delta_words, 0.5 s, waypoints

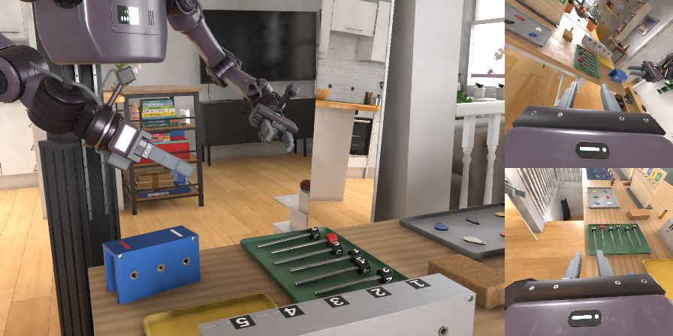R -115 159 745, 82 52 24, 34 -10 -93, 28. L 57 167 1064, 10 27 -96, -83 -50 -23, 45. Camera 303, 0 21 98, 100 2 0

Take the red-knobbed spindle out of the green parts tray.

R right 154 down 54 near 5 tipnear 6 cw 2 tipleft 29 L right 36 down 6 near 128 tipaway 10 ccw 9 tipleft 31
